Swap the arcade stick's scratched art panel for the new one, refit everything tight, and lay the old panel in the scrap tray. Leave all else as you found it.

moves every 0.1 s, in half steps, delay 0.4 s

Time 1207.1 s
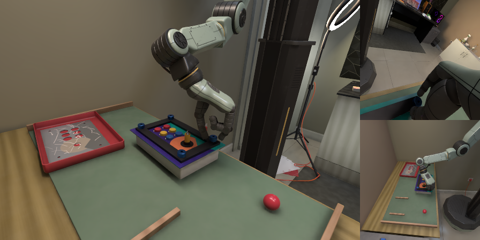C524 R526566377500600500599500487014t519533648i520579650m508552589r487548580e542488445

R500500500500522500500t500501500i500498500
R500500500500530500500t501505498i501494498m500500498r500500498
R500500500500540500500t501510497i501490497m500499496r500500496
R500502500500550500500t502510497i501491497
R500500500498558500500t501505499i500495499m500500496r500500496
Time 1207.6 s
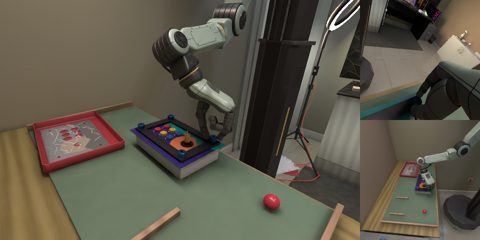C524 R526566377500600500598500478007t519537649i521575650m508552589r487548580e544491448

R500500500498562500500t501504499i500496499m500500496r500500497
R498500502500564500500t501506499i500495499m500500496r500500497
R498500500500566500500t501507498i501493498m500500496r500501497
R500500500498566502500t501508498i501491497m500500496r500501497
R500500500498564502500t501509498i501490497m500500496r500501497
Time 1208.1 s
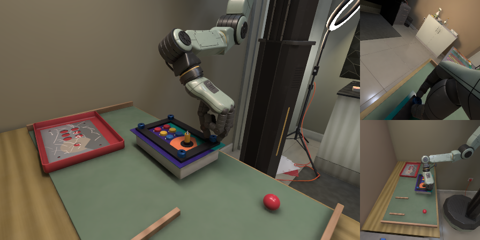C524 R526566377500600500574500432007t519538648i521574650m508552584r487548574e552501462

R500500500500564500500t502511497i502489496m500501497r500501497
R500500500500562500500m500501498r500501497
R500500502500560502500t502512497i502488497m500501498
R500500502500558502500t501512497m500501498r500502498
R500500500498554500500
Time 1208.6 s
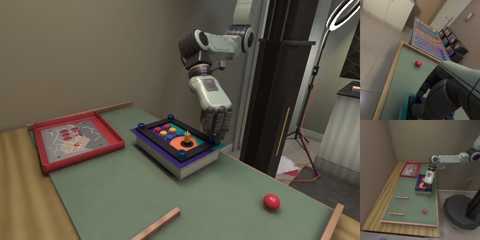C524 R526566377501600500519500402006t520538648i521574650m509552578r487550570e564507476

R500500500498552500500
R500502500500552500500
R500502500502552500500
R500500502500552502500
R498500502500552502500
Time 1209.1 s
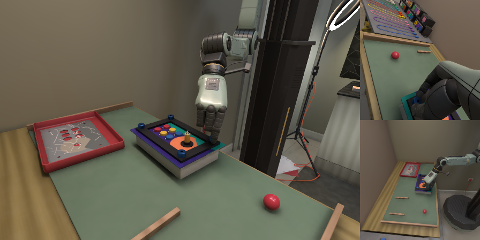C524 R526566377500600500465500406006t520539648i521574650m509554575r487552567e572509484

R498502500502552500500
R500502500502556500500
R500500502500558500500
R498500502500560500500
R498502500502564500500
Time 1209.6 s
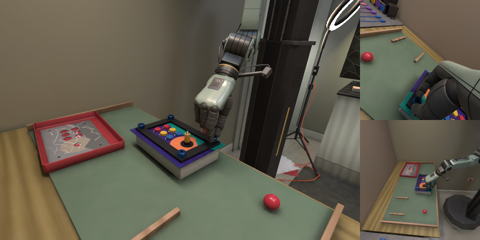C524 R526566377500600500424500435006t520538648i521574650m509554575r487552567e573509482

R500500500502566500500
R500500500500566500500
R500502500500564500500
R500500500502564500500
R498500500502566500500
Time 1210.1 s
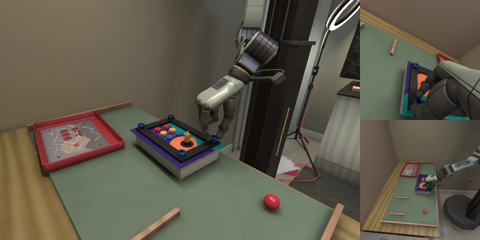C524 R526566377500600500401500489006t520538649i521574650m509554575r487552567e573506470

R498500500502566498500
R500500500502566498500
R500500502500564500500
R498500502500556500500
R498500500500546498500
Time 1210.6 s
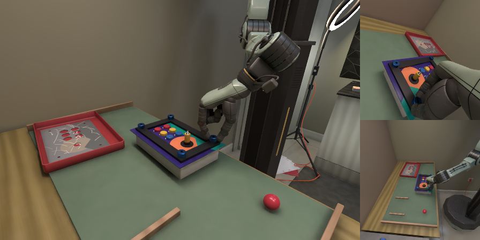C524 R526566377499600500410500544007t520538649i521573650m509554575r487552567e570499450

R500500502500530498500
hold
hold
Rt502512497i501490497
R500500500500498500500t501506499i500495499
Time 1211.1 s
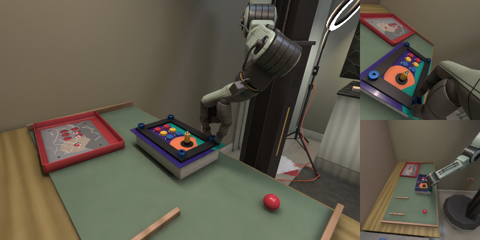C524 R526566377500600500446500584007t519538649i521573650m509554575r487552567e565489436

R500500500500494500500t499500500i501500500
R500500500500488500500t499499500i500501500
R500502502500478500500t500499500
R500500500500458500500i500501500
R500500500500438500500t500499500i500502500
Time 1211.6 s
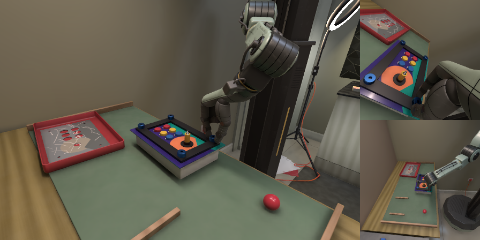C524 R526566377500600500445500584008t520537649i521574650m509554575r487552567e565489436

R500500500500426500500t500497500i500504500
R500500502498420500500
R500500502498416500500m500500501r500499501
R500500500498418502500i499501500m500499507r500498506
R500500500498420502500m499500508r500496508
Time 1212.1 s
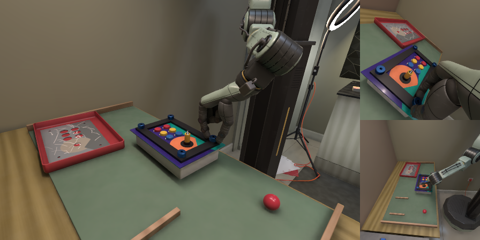C524 R526566377501600501414500551011t520535649i521577650m509554575r487552567e570498449

R500500500498426500500m499501508r500497508
R500500498498434500500m500501505r500499506
R500500498498438500500r500500505
R500500500498438500500m500500503
R500500500498442500500
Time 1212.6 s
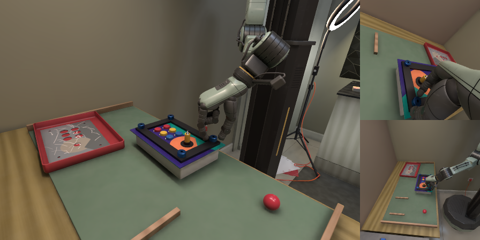C524 R526566377500600501401500483014t519533649i521579650m508553582r487549573e573507472

R500500500498448498500m499500502
R500500500498450498500m500500502
R498498498498448500500
R498500500498448500500m500499502
R500500502498450498500
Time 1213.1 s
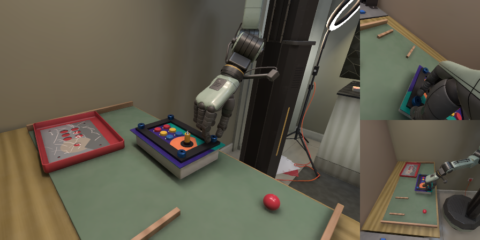C524 R526566377500600501427500431015t519533649i520579650m508553587r487548579e573509483

R500500500500450498500
R498500500500450500500
R498500500500448500500
R500502500500444500500
R500500500500440500500
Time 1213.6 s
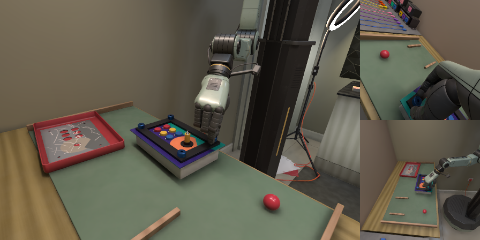C524 R526566377500600500468500405014t519533649i520579650m508552590r487548579e571509483

R500500500500440498500
R498498500502436498500
R498500500502428500500
R500500500500424500500
R500500500502422500500
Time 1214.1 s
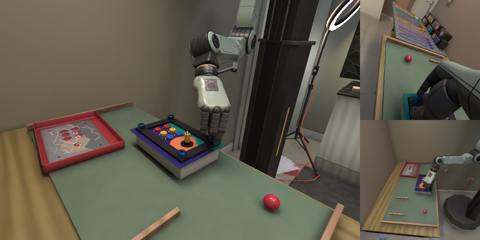C524 R526566377500600500522500402014t519533649i520579650m508552590r487548579e563507475

R498500500502418500500
R500498500502418500500
R500498500502426500500
R500500500502442500500
R500498502502468500500
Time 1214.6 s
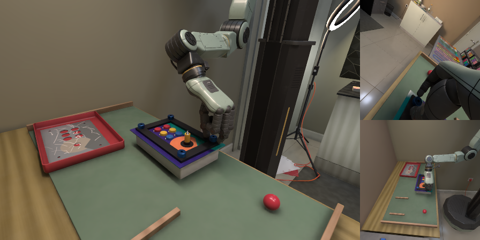C524 R526566377499600499585500447014t519533649i520579650m508552590r487548579e549498457

R502498502
hold
hold
Rt500504500i500497500
Rt500506500i501494500
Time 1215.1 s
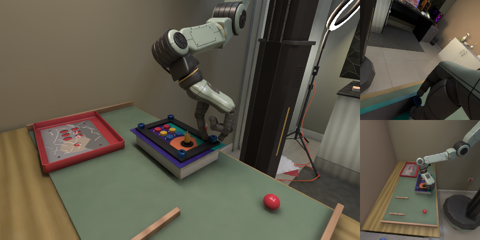C524 R526566377500600499599500488014t519533649i520579650m508552590r487548579e543489445

R500500500500504500500
R500500500500506500500t500506500i501494500
R500500502500508500500t500503499i500497499
R500500502500512500500t501508497i501492497m500500497r500500498
R500500500500522500500t502512496i502488496m500499496r500500496
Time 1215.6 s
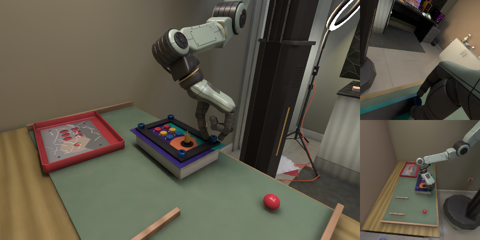C524 R526566377500600500599500486008t520537649i521575651m508552590r487548579e543489445

R500500500500530500500t502513496i502487496
R500500500500540500500m500500496r500500496
R500500500500550500500t502511497i501490497m500500496r500500497
R500500502500558500500t502507498i500494498m500500496r500500497
R500500500500564500500t503506499i500495499m500500496r500501497
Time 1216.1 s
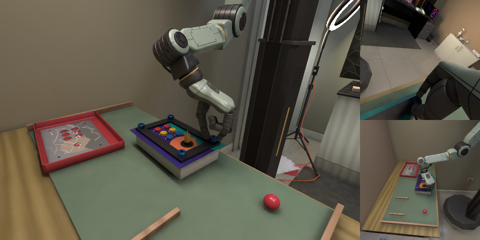C524 R526566377500600500595500470006t519538648i522573650m508552586r487548576e545493450

R500500500498566500500t503507498i501493498m500500496r500501497
R500500502498564502500t503509498i501492498m500500496r500501497
R500500502500564502500t502510497i501490497m500500497r500501497
R500500500500566500500t502511497i501489497m500501497
R500500500500564500500t503512497i502487496r500501498
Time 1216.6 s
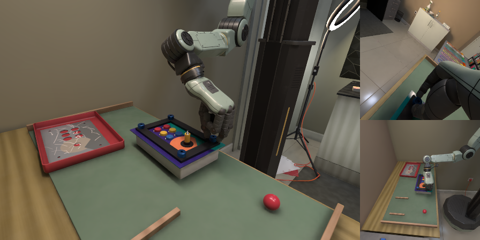C524 R526566377501600500564500423006t519538649i521574650m508552580r487549571e554502465

R500500502500562502500m500502498r500502499
R500500502500560502500
R500500502500556502500
R500500500500554502500
R500500500500552502500
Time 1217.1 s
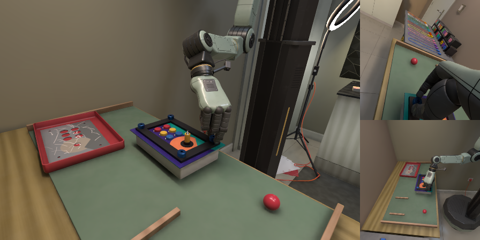C524 R526566377501600501507500400006t519539648i521574650m508553576r487551568e566508478

R500500502500552502500
R500500502500552502500
R500500500500552500500
R500500502500552500500
R500500502500552500500
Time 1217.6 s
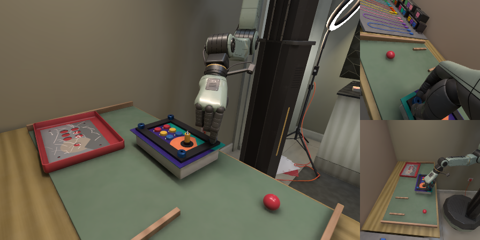C524 R526566377501600500461500408006t520539648i521574650m508554576r487552568e572509484

R500500500502556500500
R500500500502558500500
R500500500500560500500
R500500500500564500500
R500500500502566500500
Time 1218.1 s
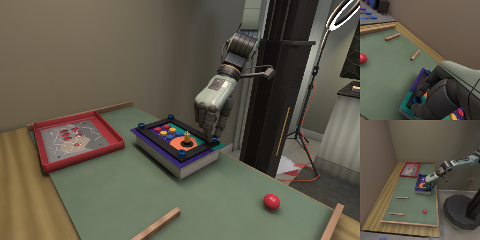C524 R526566377501600499421500439007t520539649i521574650m508554576r487552568e573509481

R500500500502566500500
R500500500502566500500
R500500500502564500500
R500500500502564500500
R500500500500566500500
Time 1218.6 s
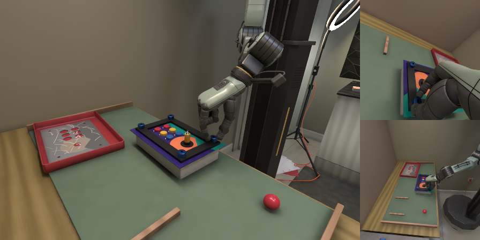C524 R526566377500600499400500502007t520539649i521574650m508554576r487552568e573505466

R500500500500566500500
R500500500502564498500
R500500502502556498500
R500500502500546498500
R500498502500530500500
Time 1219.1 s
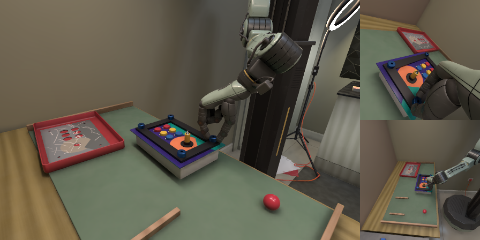C524 R526566377499600499421500561007t520539649i521574650m508554576r487552568e569496446

Rt500508498i501492498
Rt500505499i500495499m500500501
Rt500506499r500499501
R500500500t501508498i501494498
Rt500504499i500497499r499500500
